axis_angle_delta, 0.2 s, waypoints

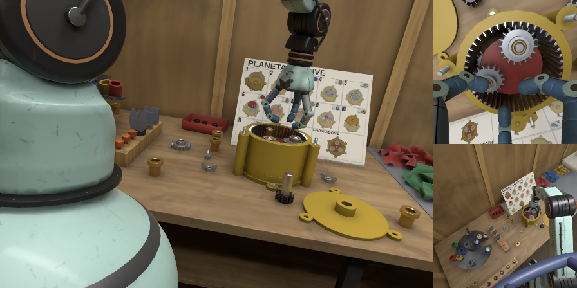R 433 -323 138, 0 1 -100, 80 61 0, 41, tips 0 -31 135, 24 14 132, -24 14 133. Base. Camera -333 -211 342, 93 7 -35, 12 -99 12

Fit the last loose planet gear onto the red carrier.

position: 1.3 5.6 0.0; rotation: 0.03 0.00 -1.00 2.0; gripper: 3.6; thumb: 0.0 0.2 -0.2; index: -0.1 -0.1 -0.1; middle: 0.2 -0.1 0.0
base: 0.0 0.0 0.0
